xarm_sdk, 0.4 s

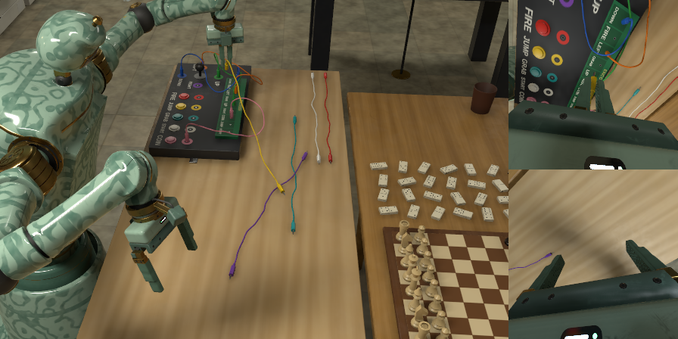R 489 -444 992, 32 -12 -94, -38 -92 -1, 110. L 487 486 941, 2 0 -100, 97 22 2, 10. Base. Camera 692 -1248 1840, -5 80 -60, 100 7 1
right.set_servo_cartesian([488.8, -443.6, 992.4, -179.5, -20.2, -22.7])
right.set_gripper_position(850)
left.set_servo_cartesian([486.6, 485.6, 941.1, 178.7, 0.2, 102.8])
left.set_gripper_position(78)
base.move(0.0, 0.0, 0.0)

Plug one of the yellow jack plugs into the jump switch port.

right.set_servo_cartesian([488.7, -443.8, 992.6, -179.5, -20.2, -22.7])
left.set_servo_cartesian([402.4, 459.9, 909.0, 179.1, 25.1, 104.6])
left.set_gripper_position(2)
